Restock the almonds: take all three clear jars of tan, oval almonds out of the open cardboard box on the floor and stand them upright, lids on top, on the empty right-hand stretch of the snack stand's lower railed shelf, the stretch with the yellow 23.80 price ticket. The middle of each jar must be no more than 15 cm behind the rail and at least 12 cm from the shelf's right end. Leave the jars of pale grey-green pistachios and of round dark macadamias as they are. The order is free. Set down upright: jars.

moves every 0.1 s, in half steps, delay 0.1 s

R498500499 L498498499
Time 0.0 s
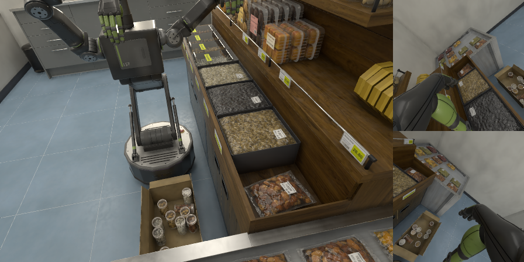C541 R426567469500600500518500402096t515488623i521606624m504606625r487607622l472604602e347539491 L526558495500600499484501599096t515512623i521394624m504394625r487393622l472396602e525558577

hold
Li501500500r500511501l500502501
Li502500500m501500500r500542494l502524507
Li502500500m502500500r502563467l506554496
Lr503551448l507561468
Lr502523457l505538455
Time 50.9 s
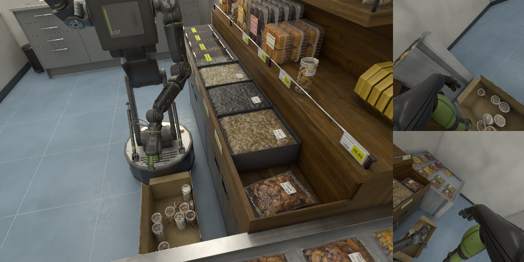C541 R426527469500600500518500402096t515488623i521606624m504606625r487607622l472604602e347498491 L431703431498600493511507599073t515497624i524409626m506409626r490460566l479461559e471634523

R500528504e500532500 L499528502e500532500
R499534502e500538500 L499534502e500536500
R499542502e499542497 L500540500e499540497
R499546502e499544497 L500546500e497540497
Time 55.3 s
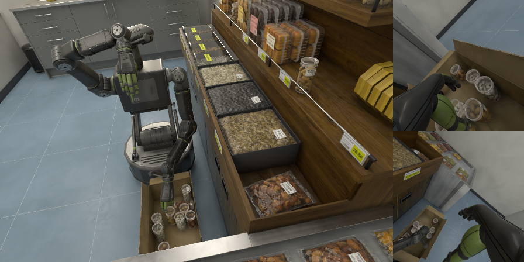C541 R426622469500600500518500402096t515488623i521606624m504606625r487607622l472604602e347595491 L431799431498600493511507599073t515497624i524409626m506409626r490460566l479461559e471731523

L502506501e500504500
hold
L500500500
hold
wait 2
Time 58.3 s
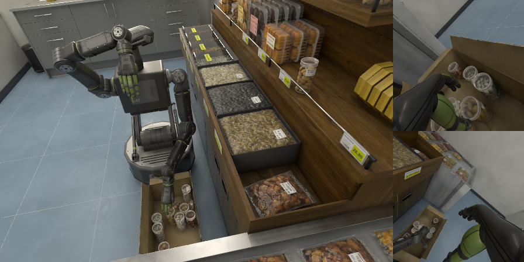C541 R426623469500600500518500402096t515488623i521606624m504606625r487607622l472604602e347595491 L432806431499600493511507599073t515497624i524409626m506409626r490460566l479461559e468730521

L500534500
L502526501
L502520501e491492485
L500514500e493492484
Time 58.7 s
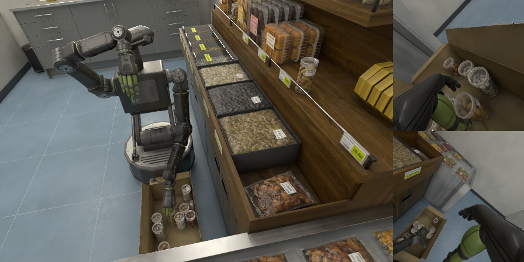C541 R426623469500600500518500402096t515488623i521606624m504606625r487607622l472604602e347595491 L432814430499600493511507599073t515497624i524409626m506409626r490460566l479461559e463729517

L500512500e495492487
L500510500e494494489
Le496496494
hold
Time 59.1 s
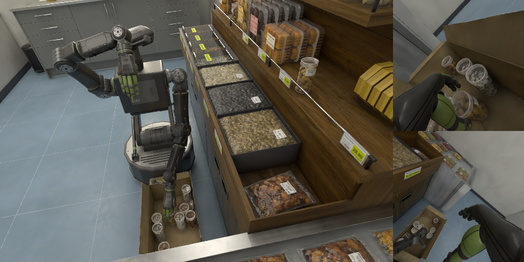C541 R426623469500600500518500402096t515488623i521606624m504606625r487607622l472604602e347595491 L432817430499600493511507599073t515497624i524409626m506409626r490460566l479461559e461727514

hold
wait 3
L500500500
hold
L500498500498498499500
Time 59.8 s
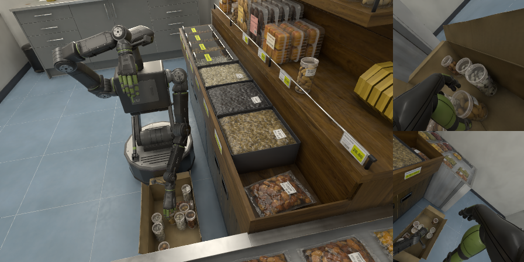C541 R426623469500600500518500402096t515488623i521606624m504606625r487607622l472604602e347595491 L432818430499600494511507599073t515497624i524409626m506409626r490460566l479461559e461727514

L500498500
L500500500500500500500
hold
L500498500t500493500i500506500m500507500
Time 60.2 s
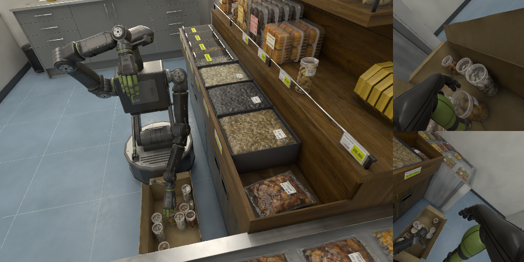C541 R426623469500600500518500402096t515488623i521606624m504606625r487607622l472604602e347595491 L432818430499600493511507599073t515497624i524409626m506409626r490460566l479461559e460727514

Lt500488500i500511500m500512500
Lt500488500i500511500m500512500
Lt500502500i500510500m500506500
Lt500495500i499500500m500503499r500500499
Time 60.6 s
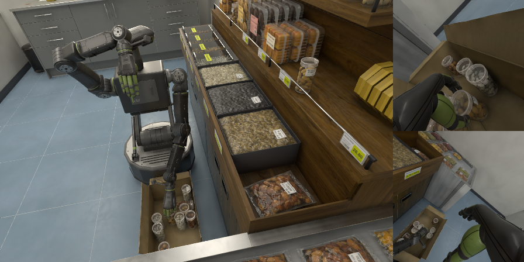C541 R426623469500600500518500402096t515488623i521606624m504606625r487607622l472604602e347595491 L432818430499600493511507599056t515490624i524419626m506418626r490460566l479461559e461727514

Lt501483499i499503500m500506498r500500497l500499498
Lt502471496i499506499m500510497l501500497
Li499510499m500512497r500500497l501500497
L500496500t501473495i499513498m500516496r500500497l501499498
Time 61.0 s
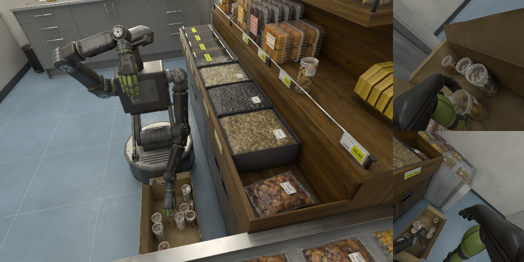C541 R426623469500600500518500402096t515488623i521606624m504606625r487607622l472604602e347595491 L432818430499600493511507599054t516488625i524419626m506418626r490460564l479461557e461727514

L500490500r500500497l501500498
L497484501r500500497l500500498e519504506
L495480502t500473495r500500497l500500498e526504506
L493478506e526506511
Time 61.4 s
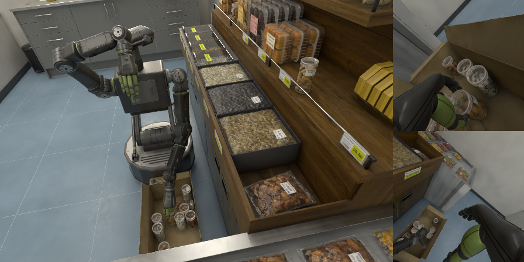C541 R426623469500600500518500402096t515488623i521606624m504606625r487607622l472604602e347595491 L431816431499600493511507599054t516488625i524420626m507418625r490460560l479461554e463727515

L492478510r500499498l500499498e521506513
L494480509e514506512
Le508504507
L499496502r500499498l500499499
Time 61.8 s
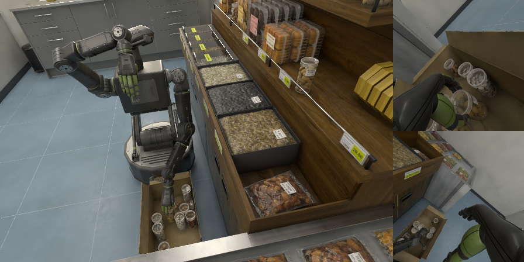C541 R426623469500600500518500402096t515488623i521606624m504606625r487607622l472604602e347595491 L430812432499600493511507599054t515488625i524420625m507418625r490459558l479459552e467729518

hold
hold
Lr499498499l500499499
hold
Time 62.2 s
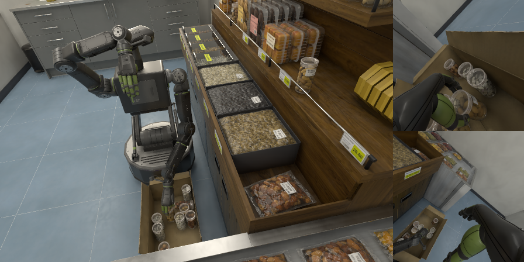C541 R426623469500600500518500402096t515488623i521606624m504606625r487607622l472604602e347595491 L430811432499600493511507599054t515488625i524420625m507418625r490458556l478458551e468729518

hold
hold
hold
hold
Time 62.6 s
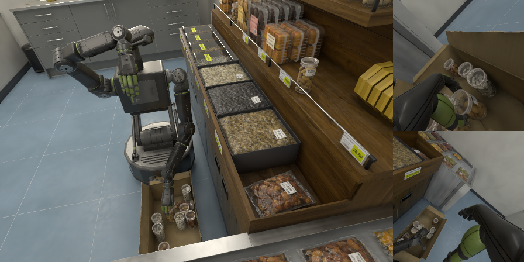C541 R426623469500600500518500402096t515488623i521606624m504606625r487607622l472604602e347595491 L430811432499600493511507599054t515488625i524420625m507418625r490457556l478458551e468729518

hold
hold
hold
hold
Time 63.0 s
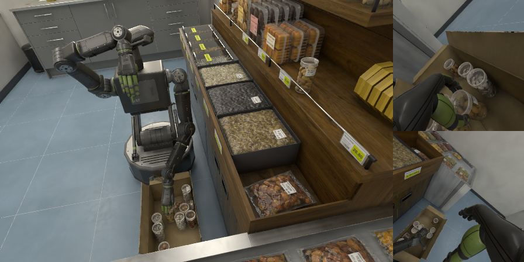C541 R426623469500600500518500402096t515488623i521606624m504606625r487607622l472604602e347595491 L430811432499600493511507599054t515488625i524420625m507418625r490457556l478458551e468729518

hold
hold
hold
R499496502 L500494500
R499490502e500490500 L500488500e501490498
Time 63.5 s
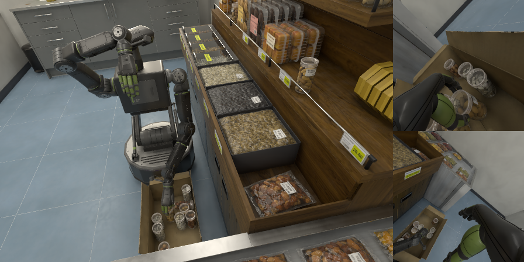C541 R426623469500600500518500402096t515488623i521606624m504606625r487607622l472604602e347595491 L430811432499600493511507599054t515488625i524420625m507418625r490457556l478458551e468729518

R500482500e498482499 L500482500e501480498
R500476500e498476499 L500474500e498474499
R500470500e500470500 L499470502e500470500
R499462502e500464500 L500464500e500464500
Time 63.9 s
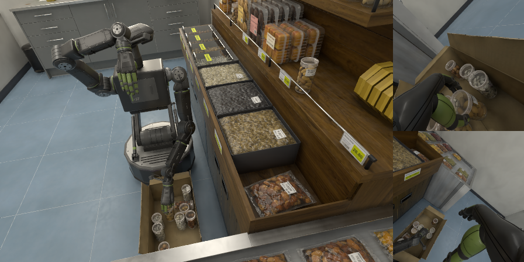C541 R426620469500600500518500402096t515488623i521606624m504606625r487607622l472604602e347592491 L430808432499600493511507599054t515488625i524420625m507418625r490457556l478458551e468725518

R499458502e500460500 L501458498e500462500
R500454500e502460501 L500452500e504462502
R500450500e504458502 L499448502e507462503
R501452503e502458501 L502452501e506460502
